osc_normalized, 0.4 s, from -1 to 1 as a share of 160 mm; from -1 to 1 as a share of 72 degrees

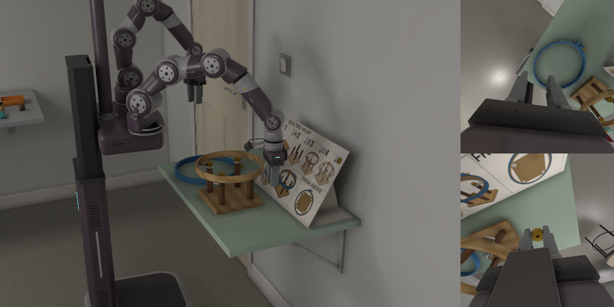R 455 -450 153, 0 -1 -100, -10 -100 1, 25. L 341 189 282, -1 -1 -100, 48 -87 0, 39. Base. Camera -228 -2114 972, 28 89 -37, 95 -30 -1

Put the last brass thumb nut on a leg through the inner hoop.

[-0.097, 0.487, 0.207, 0.002, 0.000, 0.203, 1.00, -0.001, 0.004, 0.000, 0.000, 0.000, 0.000, 0.17, 0.000, 0.000, 0.000]
